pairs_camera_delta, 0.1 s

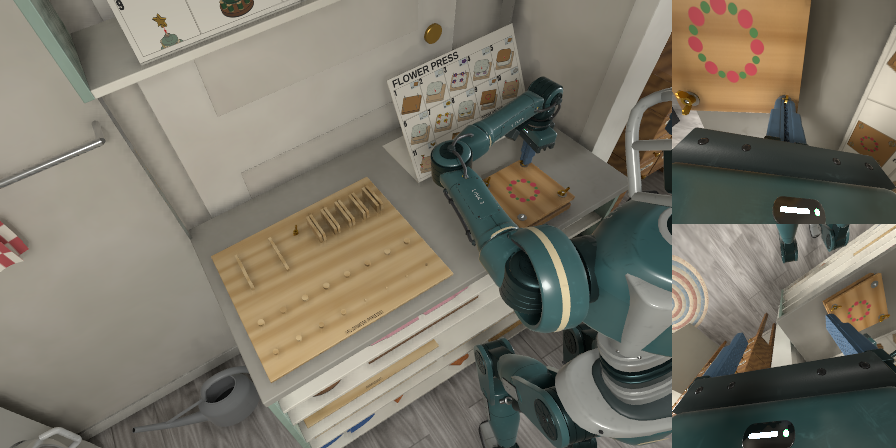R 718 -202 880, 12 60 79, -98 20 0, 110. L 510 -176 1205, 13 61 78, -31 -72 61, 3. Base. Camera 980, -12 -60 -79

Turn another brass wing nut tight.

L: position x=+0 y=+2 z=+3 grip=-3 | base forward=+0 left=+0 turn_left=+0.0
